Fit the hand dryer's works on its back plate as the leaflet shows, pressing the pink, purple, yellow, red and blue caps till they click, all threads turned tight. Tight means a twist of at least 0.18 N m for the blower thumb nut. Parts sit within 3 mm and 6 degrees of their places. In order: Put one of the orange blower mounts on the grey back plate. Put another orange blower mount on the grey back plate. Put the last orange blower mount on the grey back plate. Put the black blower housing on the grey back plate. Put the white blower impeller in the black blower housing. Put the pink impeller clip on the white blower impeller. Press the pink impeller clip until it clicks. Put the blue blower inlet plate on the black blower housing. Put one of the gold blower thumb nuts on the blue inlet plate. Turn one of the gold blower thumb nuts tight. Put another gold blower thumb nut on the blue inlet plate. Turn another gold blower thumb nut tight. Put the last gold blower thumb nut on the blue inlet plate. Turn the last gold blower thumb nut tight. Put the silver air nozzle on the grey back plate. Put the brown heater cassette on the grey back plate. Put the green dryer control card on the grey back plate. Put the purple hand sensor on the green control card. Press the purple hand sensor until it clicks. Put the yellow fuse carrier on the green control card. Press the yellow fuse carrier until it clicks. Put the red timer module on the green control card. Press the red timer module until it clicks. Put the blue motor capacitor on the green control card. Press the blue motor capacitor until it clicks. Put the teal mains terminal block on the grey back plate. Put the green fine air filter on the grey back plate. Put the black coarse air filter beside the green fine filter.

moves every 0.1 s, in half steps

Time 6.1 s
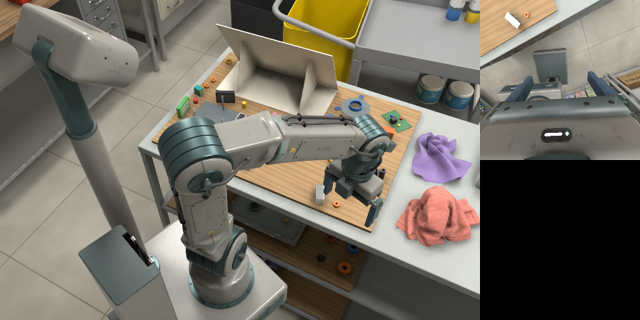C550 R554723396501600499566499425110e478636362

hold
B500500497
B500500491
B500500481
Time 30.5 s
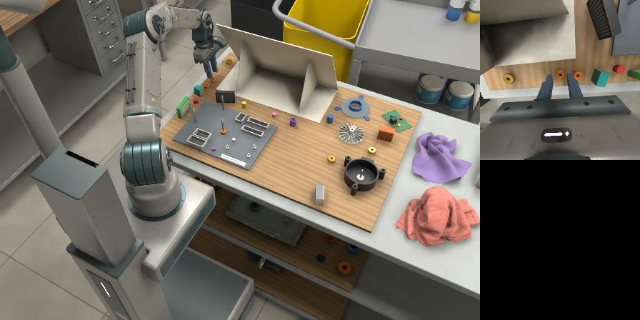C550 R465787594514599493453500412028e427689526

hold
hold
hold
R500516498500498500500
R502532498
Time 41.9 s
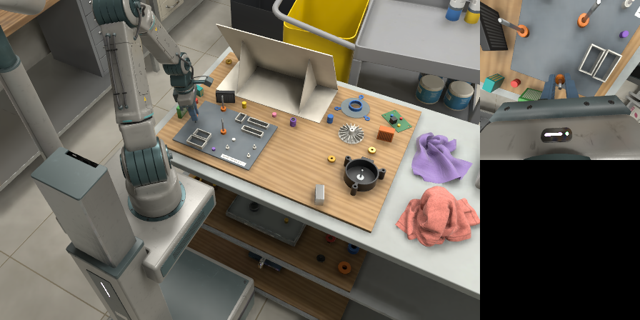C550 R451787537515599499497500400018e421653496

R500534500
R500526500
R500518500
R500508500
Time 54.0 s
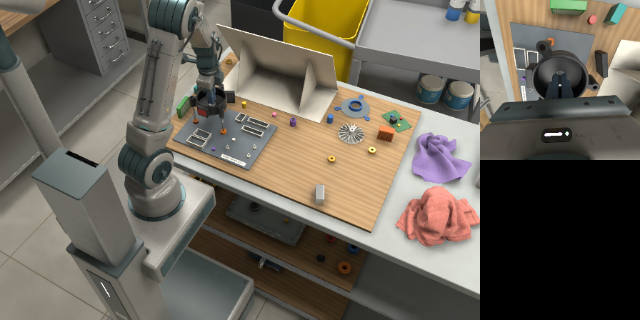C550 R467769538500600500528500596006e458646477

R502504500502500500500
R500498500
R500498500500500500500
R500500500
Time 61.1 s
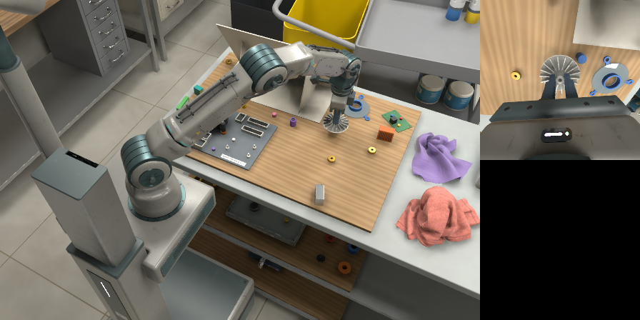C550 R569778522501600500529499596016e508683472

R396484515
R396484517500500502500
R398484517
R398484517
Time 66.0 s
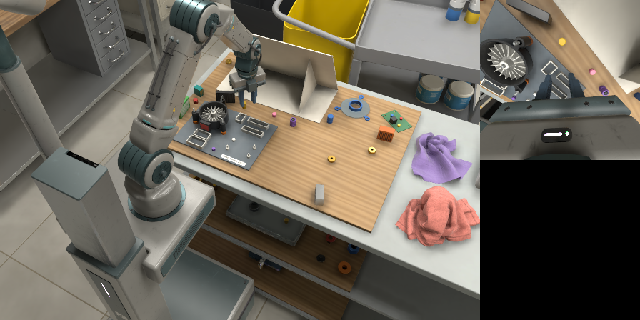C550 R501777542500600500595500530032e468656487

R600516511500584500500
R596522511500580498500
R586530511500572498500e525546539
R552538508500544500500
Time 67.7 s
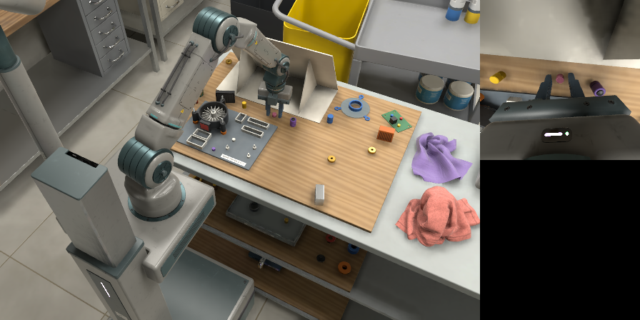C550 R521795545500600500596500471032e479673499

hold
R500500500500500500475
hold
hold
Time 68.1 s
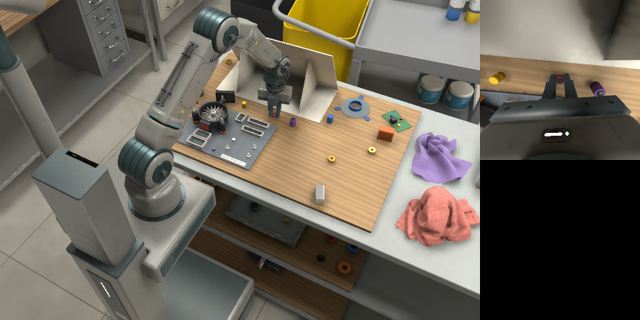C550 R521795545500600500596500471015e479673499

hold
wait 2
R494474498
R484448498
R456440493
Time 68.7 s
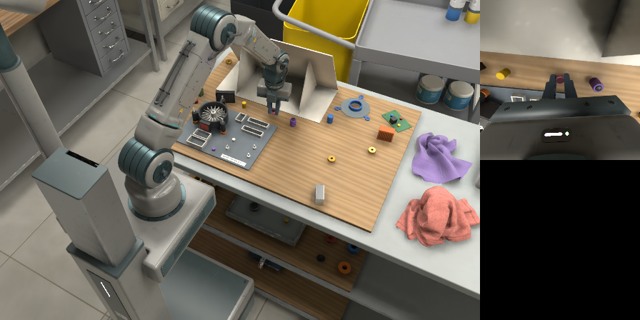C550 R520789545500600500596500471015e477669497

R428448490
R408460489
R398470487
R398476487
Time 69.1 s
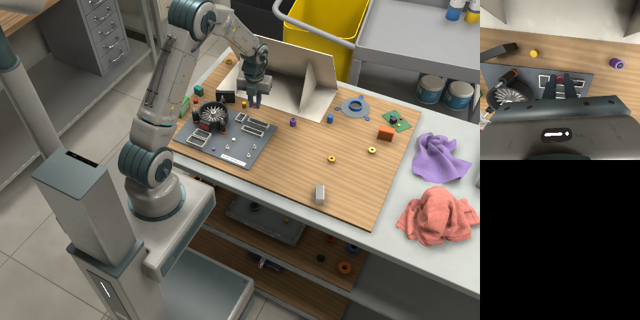C550 R501780542500600500596500471015e465658493

R398476487
R398476487
R398478487
R408480489
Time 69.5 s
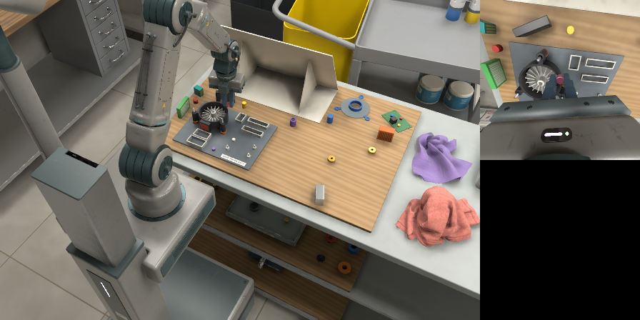C550 R478775539500600500596500471015e452650487

R424486492
R456506495
R484522498
R498520500
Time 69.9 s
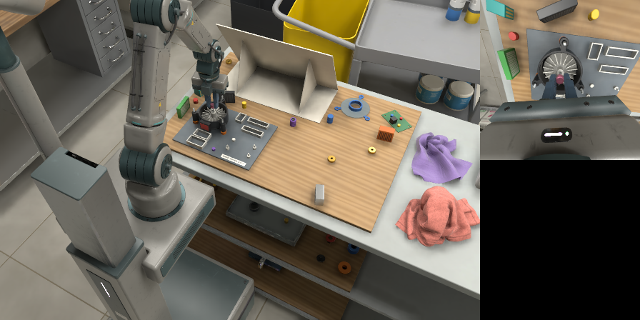C550 R467776538500600500596500471015e447648487

hold
hold
hold
R502508498
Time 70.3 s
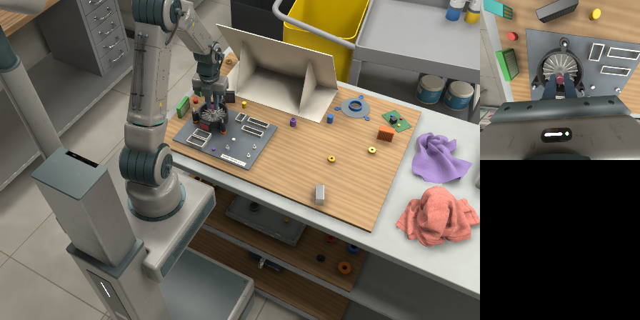C550 R468777538500600500596500471015e447649487

R502514498
R500518500
R500516500
R500512500
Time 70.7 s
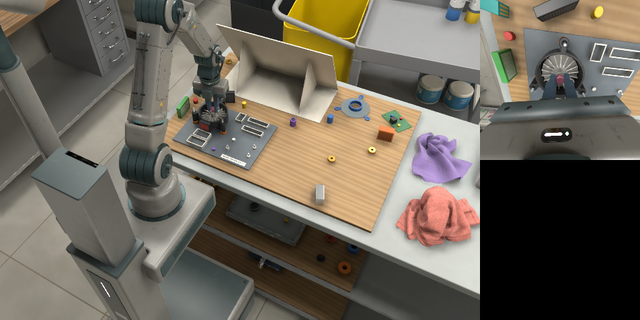C550 R468780538500600500596500471015e448650489

hold
hold
R500502500500500500510
R500502500500500500509
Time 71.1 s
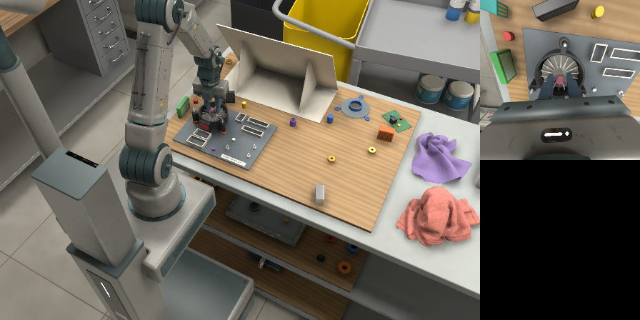C550 R468780538500600500596500471025e448650490

hold
hold
R500496500
R500482500
R500470498
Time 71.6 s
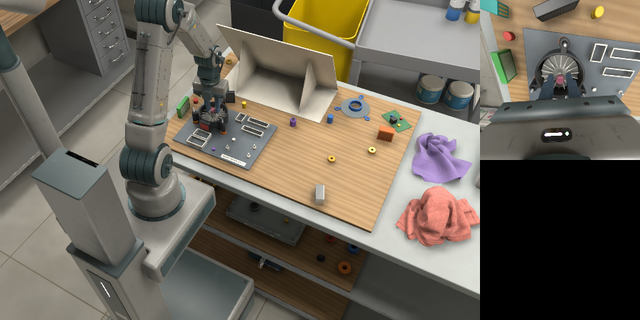C550 R468780538500600500596500471024e448650489

R498478498
hold
R500500502
R502500500500500500476
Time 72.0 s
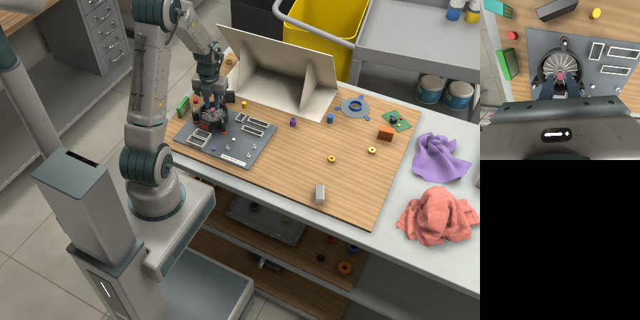C550 R467776538500600500596500471024e447648487

hold
R500500500
hold
hold
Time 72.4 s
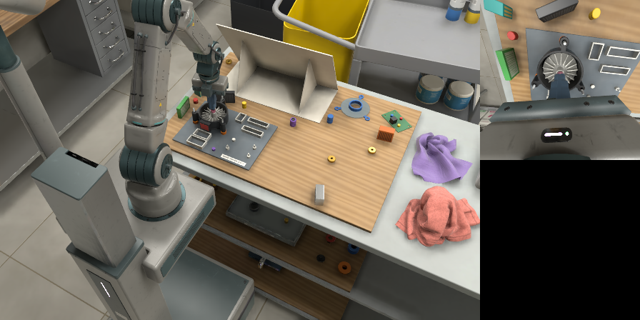C550 R467776538500600500596500471000e447648487

R500506500
R500512500
R500516500
R500516500
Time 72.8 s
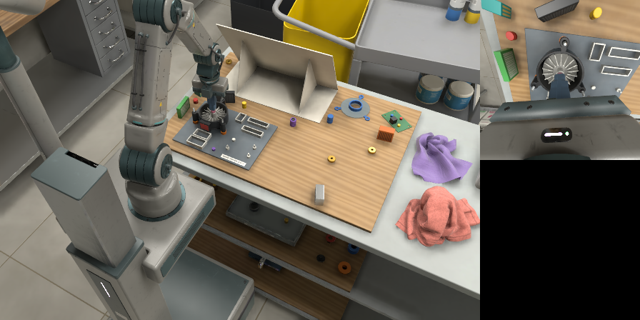C550 R467778538500600500596500471000e447649488

R500522500
R500526498
hold
R500526498
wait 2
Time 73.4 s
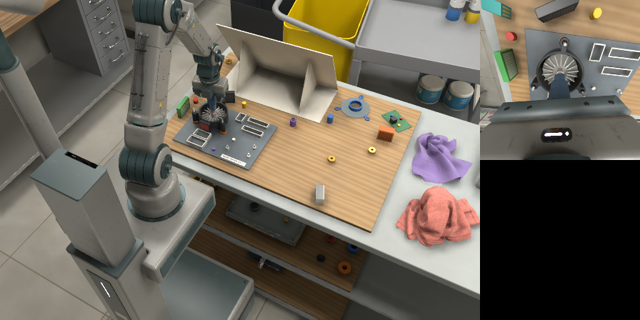C550 R467778538500600501596500471000e448649488

R500502498
R506478498
R534458499502502500500
R566454498506504498500
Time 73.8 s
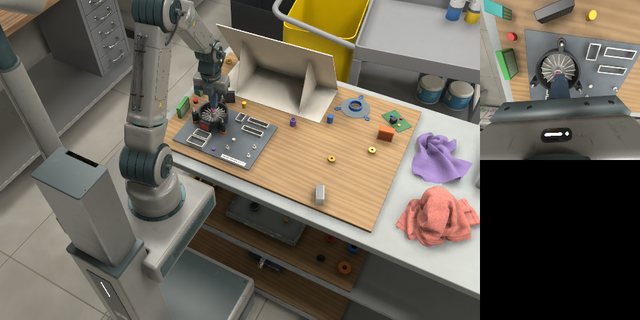C550 R470773538500600500596500471000e448648485

R590474499510506498500
R600496499510506498500
R606506499510506496500
R606508497510506496540
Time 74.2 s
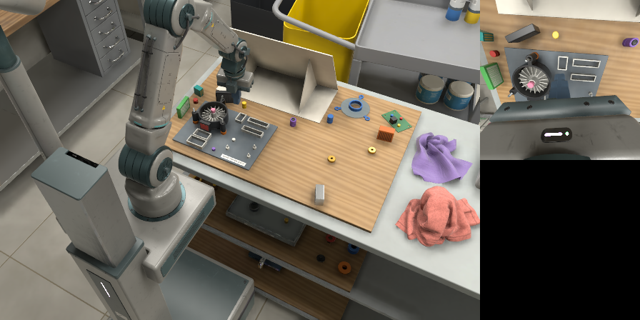C550 R492771538502600507594500466000e456648482

R604508497510506496540
R604508497510506496540
R604506499508506496524
R606506499508506496500
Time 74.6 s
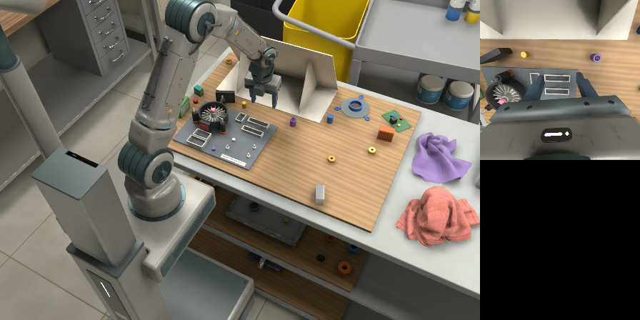C550 R512772537505599514593500463064e468653482

R606506497510506496500
R604506497510506496500
R604506497510506496500
R604508499510506494500
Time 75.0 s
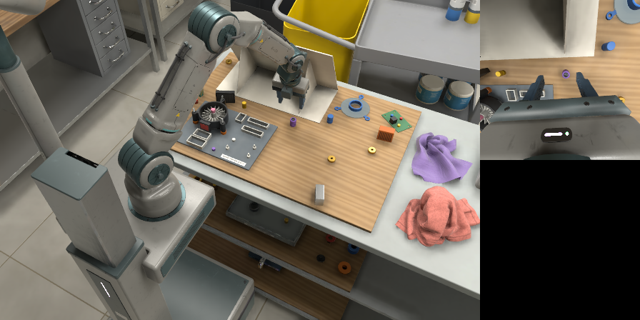C550 R538774537509598520591501458064e481660481

R606508499510506494500
R604506499510506496500
R604506497510506496500
R604506497510506494500
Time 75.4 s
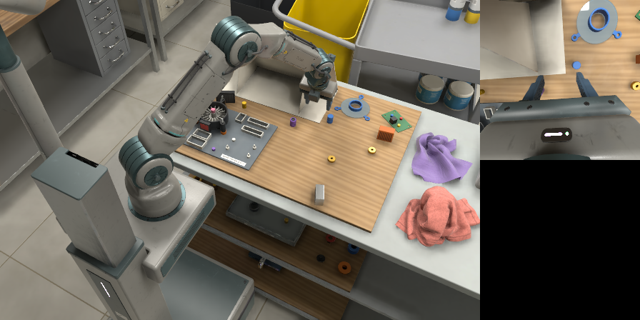C550 R561775536513596527589501454064e494669479

R604506501510506494500
R604508505508506494500
R601510521508504496500
R589514541508504496500
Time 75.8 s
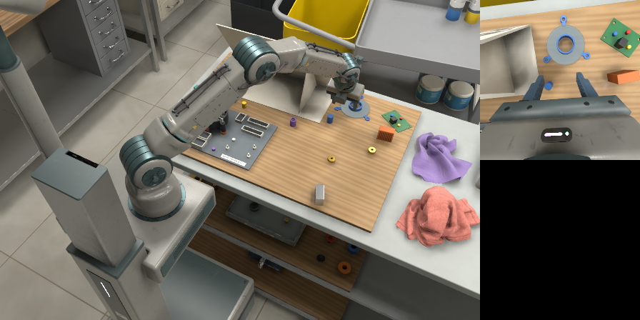C550 R584777538517593532587501451064e505684479

R572518564
R550520577
R526528559502500498500
R511532530
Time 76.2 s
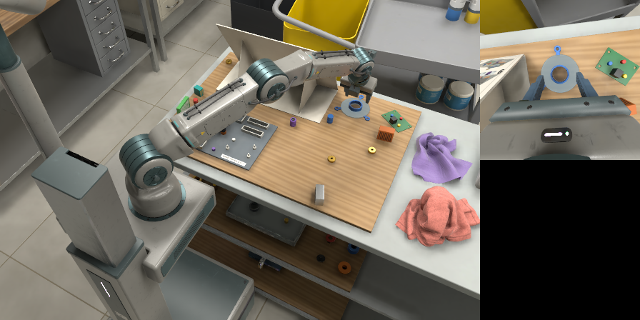C550 R595782551518592534586501450064e511707487

R504518510
hold
hold
hold
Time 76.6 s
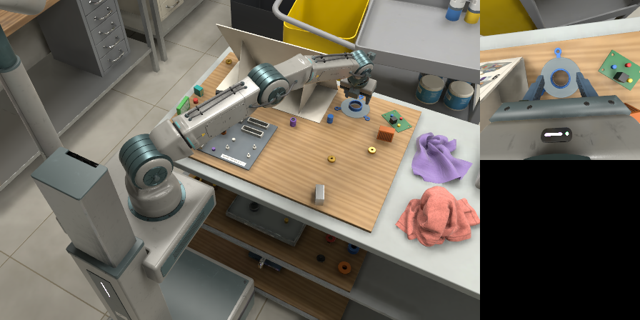C550 R596784552519592534586501449064e511710488

R500518500
R498534500
R498540500
R500532500500500498500
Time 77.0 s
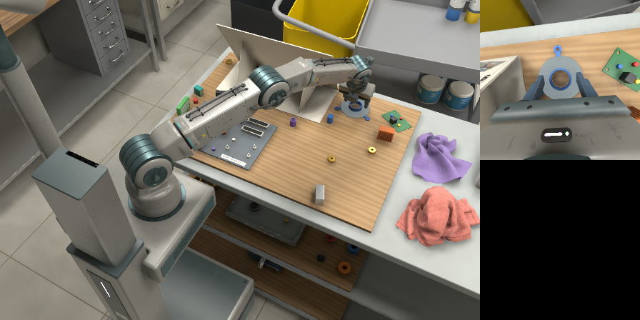C550 R596789553519592534586501449064e512713488

R500518500
hold
hold
hold
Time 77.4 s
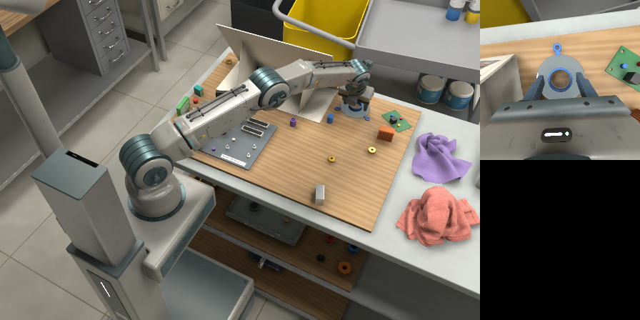C550 R595792553520592534586500449064e512713488

R500500500500500500473
hold
hold
hold
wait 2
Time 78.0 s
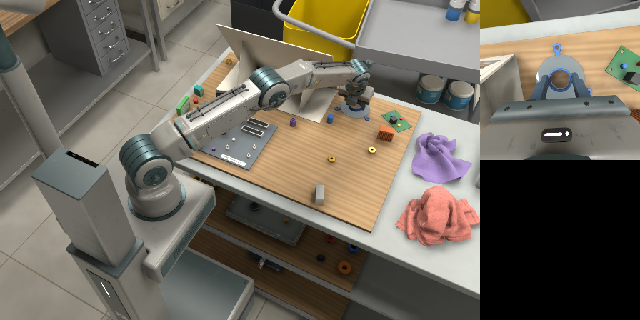C550 R595792553520592534586500449047e512713488

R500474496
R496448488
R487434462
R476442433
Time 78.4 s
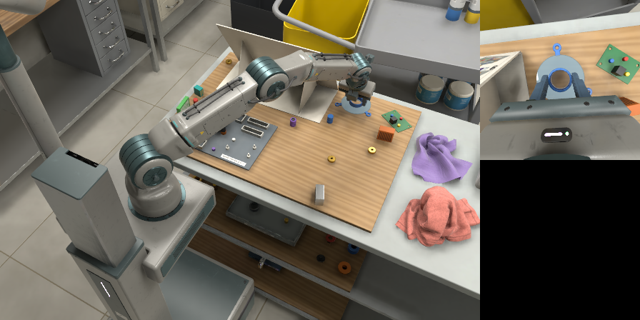C550 R594782547520592534586500449047e511703485

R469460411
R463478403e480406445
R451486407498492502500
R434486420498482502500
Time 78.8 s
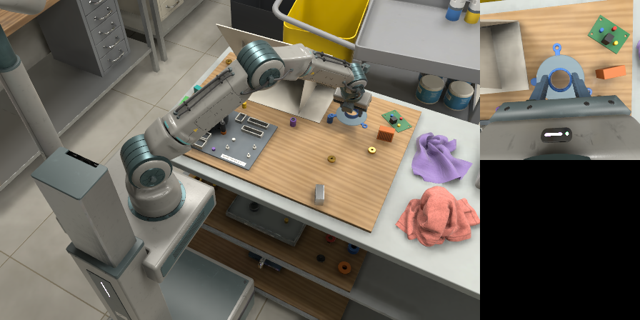C550 R584777527519592535588500453047e506681473

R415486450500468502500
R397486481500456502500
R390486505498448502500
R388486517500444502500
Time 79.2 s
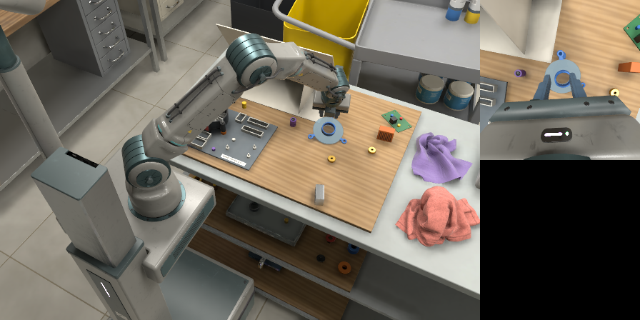C550 R565774523508592538598500480037e501668461

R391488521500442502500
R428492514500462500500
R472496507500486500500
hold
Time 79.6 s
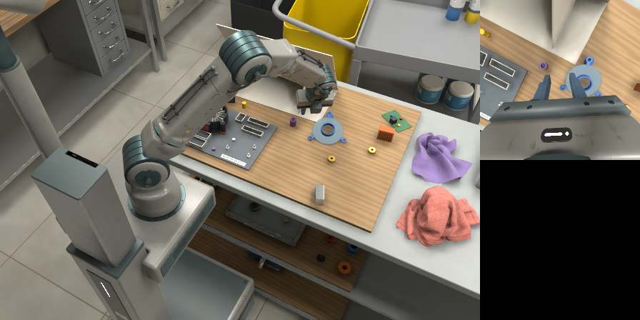C550 R550772526498592539600499507037e498664458

hold
R522504489496518500500
R547510477490538500500
R567520470486554502500
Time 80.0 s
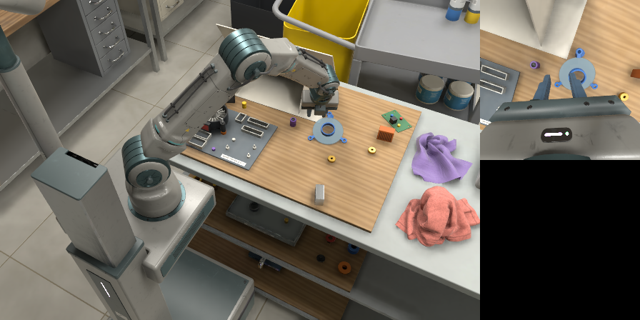C550 R557774522504594535599500488037e497664461

R571530468486558504527
R547538477490540502500
R520540489496516500500
R504524498
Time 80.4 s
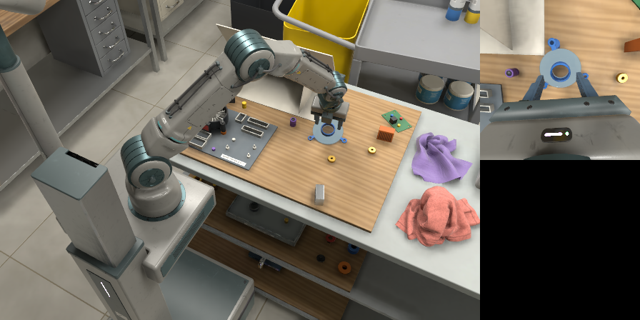C550 R565782518510596528594501465064e500670468

R500508500
hold
hold
hold
hold
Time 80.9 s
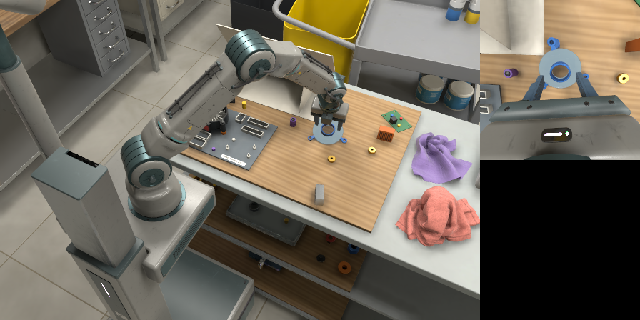C550 R565782519510596528594500465064e500670468

R502516504
R504534508
R504540510
R502530510
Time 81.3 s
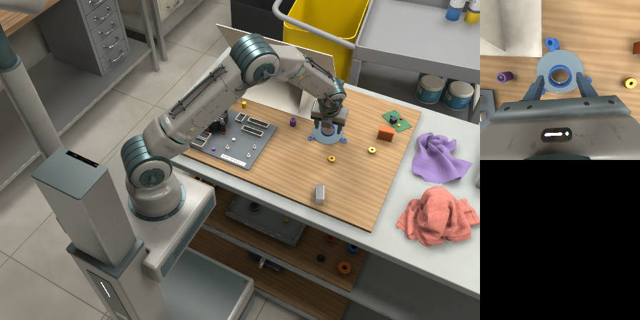C550 R566789520510596528594500465064e503674469

R502516506
hold
hold
R498500498500500500473
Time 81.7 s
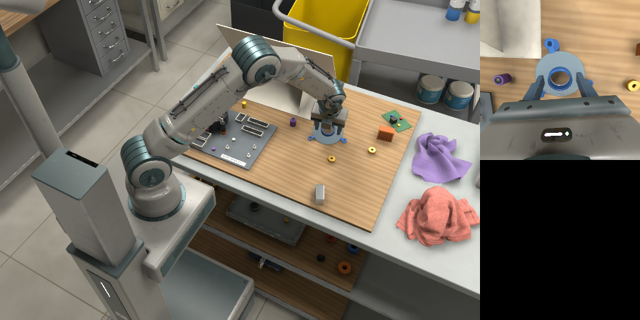C550 R566790521510596528594500465064e504675470

hold
hold
hold
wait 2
R500474500
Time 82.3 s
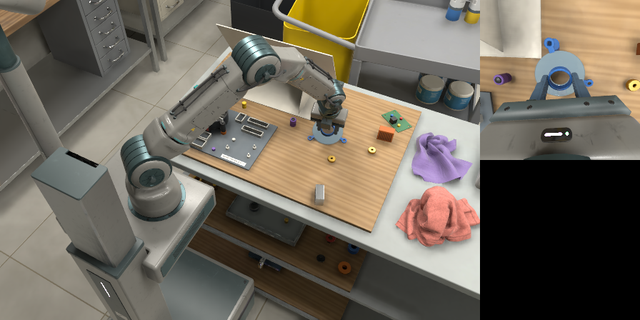C550 R566790521510596528594500465046e504675470

R492448502500502500500
R464436507496504500500
R434442512494506502500
R412460517492508504500
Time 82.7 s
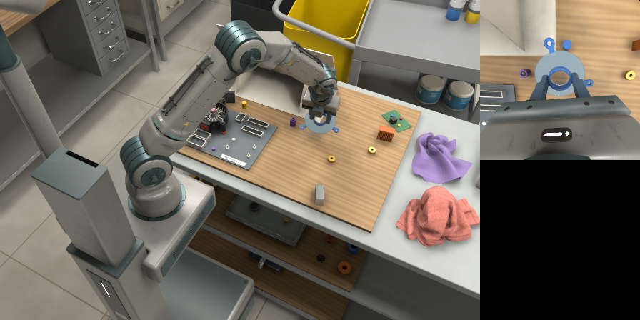C550 R556777522510596525592500462046e495666471

R400480515492510504500
R394490517492510504500
R395490519492510504500
R397490519490510504500
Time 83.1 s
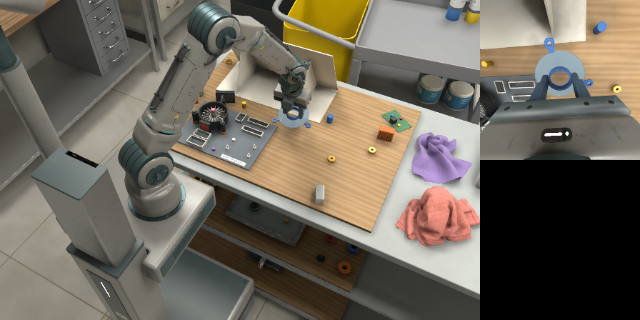C550 R533774526509598518589500455046e480656476

R397490519490510504500
R394488517492510504500
R394488517492510504500
R396490517492510506500
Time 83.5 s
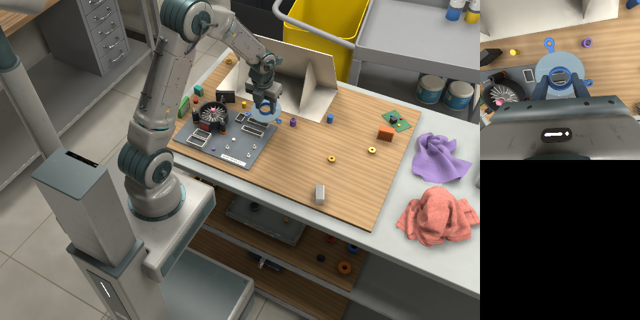C550 R513772529508599512586499448046e465650480

R395490519492508506500
R395490519492510504500
R395490519492510504500
R397490519492510506500
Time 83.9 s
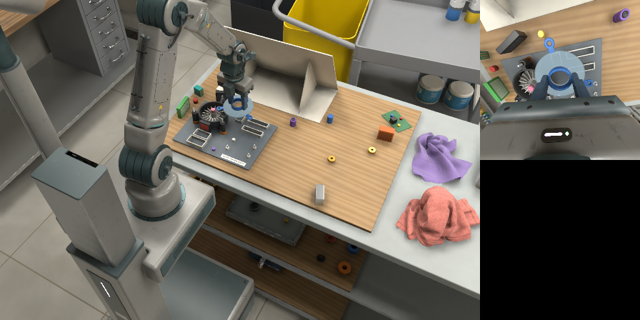C550 R487770534505600505581499442046e452647482

R398490517492510506500
R406490515494508506500
R420496514494506504500
R454510509
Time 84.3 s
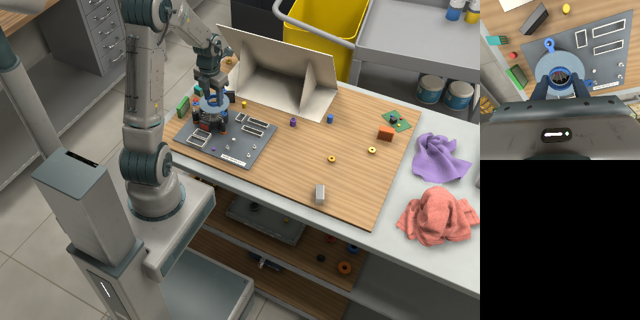C550 R468769537502600500578498437046e443645482

R484524504498502502500
R500520500
hold
hold
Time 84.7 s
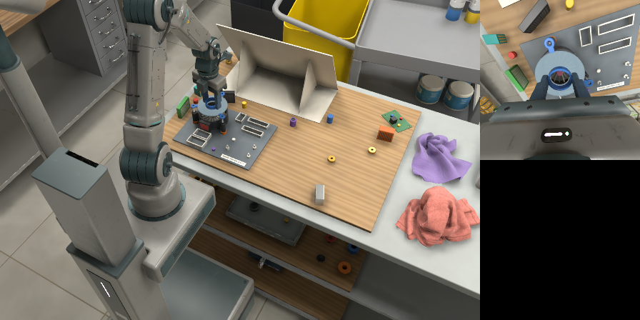C550 R467772537501600500577499436046e443647485

hold
R500506500
R500512500502498500500
R500516500
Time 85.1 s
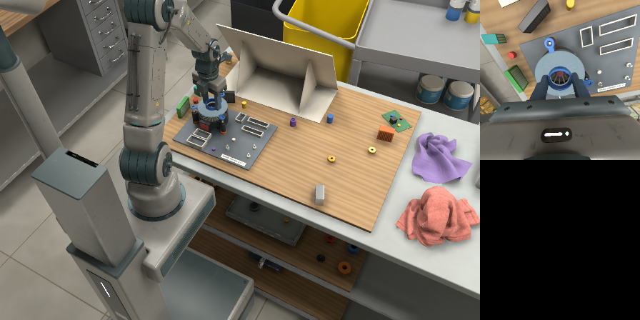C550 R467774537501600500578499437046e443647485

R500516500500500500500
R500516500
R500514500
R500514498
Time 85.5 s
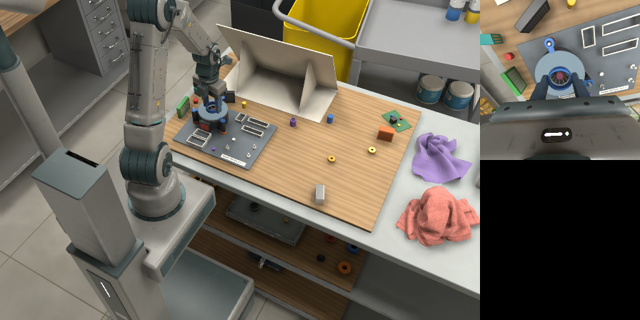C550 R467777537501600500578499437046e444649488

R500514500
R500508500
R500502500
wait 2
R500502500500500500510
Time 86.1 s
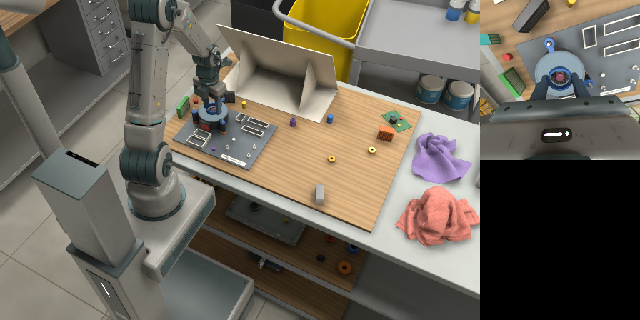C550 R467779537501600500578499437046e444649489

hold
hold
hold
R502484498
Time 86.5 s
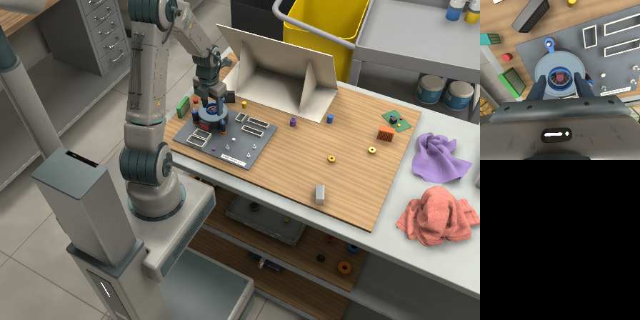C550 R467779537501600500578499437056e444649489

R506460498
R528456487
R563476468
R591498455
